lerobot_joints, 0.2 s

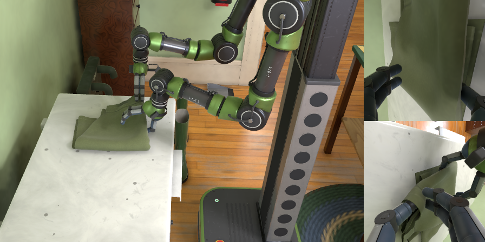R joints -8 12 93 2 -105 -83, 529 -62 939, -2 67 -74, -2 74 67, 0, tips 0 -9 146, 12 5 147, -12 5 148. L joints -22 0 100 -2 -96 23, 544 79 900, 71 2 -71, -71 -1 -71, 75, tips 0 46 145, 12 -45 147, -12 -45 147. Torso joints 717. Base. Camera 393 1362 1929, -2 -79 -61, -100 0 4
{"right_j1.pos": -7.8, "right_j2.pos": 11.7, "right_j3.pos": 93.5, "right_j4.pos": 2.2, "right_j5.pos": -104.7, "right_j6.pos": -83.2, "right_grip.pos": 0, "right_thumb_x.pos": 0.0, "right_thumb_y.pos": -9.1, "right_thumb_z.pos": 146.3, "right_index_x.pos": 11.5, "right_index_y.pos": 5.2, "right_index_z.pos": 146.9, "right_middle_x.pos": -11.5, "right_middle_y.pos": 5.0, "right_middle_z.pos": 147.6, "left_j1.pos": -22.4, "left_j2.pos": 0.2, "left_j3.pos": 100.1, "left_j4.pos": -2.3, "left_j5.pos": -95.7, "left_j6.pos": 23.4, "left_grip.pos": 59, "left_thumb_x.pos": 0.0, "left_thumb_y.pos": 46.5, "left_thumb_z.pos": 145.3, "left_index_x.pos": 11.5, "left_index_y.pos": -45.4, "left_index_z.pos": 146.5, "left_middle_x.pos": -11.5, "left_middle_y.pos": -45.2, "left_middle_z.pos": 146.8, "t1.pos": 717.3, "forward.pos": 0.0, "left.pos": 0.0, "turn_left.pos": 0.0}

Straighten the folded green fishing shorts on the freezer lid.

{"right_j1.pos": -7.3, "right_j2.pos": 11.7, "right_j3.pos": 93.6, "right_j4.pos": 2.2, "right_j5.pos": -104.8, "right_j6.pos": -83.6, "right_grip.pos": 0, "right_thumb_x.pos": 0.0, "right_thumb_y.pos": 9.8, "right_thumb_z.pos": 136.9, "right_index_x.pos": 11.5, "right_index_y.pos": -7.0, "right_index_z.pos": 140.8, "right_middle_x.pos": -11.5, "right_middle_y.pos": -10.2, "right_middle_z.pos": 140.0, "left_j1.pos": -22.4, "left_j2.pos": 0.1, "left_j3.pos": 99.9, "left_j4.pos": -2.4, "left_j5.pos": -95.3, "left_j6.pos": 23.4, "left_grip.pos": 63, "left_thumb_x.pos": 0.0, "left_thumb_y.pos": 50.7, "left_thumb_z.pos": 145.5, "left_index_x.pos": 11.5, "left_index_y.pos": -45.8, "left_index_z.pos": 146.5, "left_middle_x.pos": -11.5, "left_middle_y.pos": -45.6, "left_middle_z.pos": 146.8, "t1.pos": 717.1, "forward.pos": 0.0, "left.pos": -0.2, "turn_left.pos": 0.0}
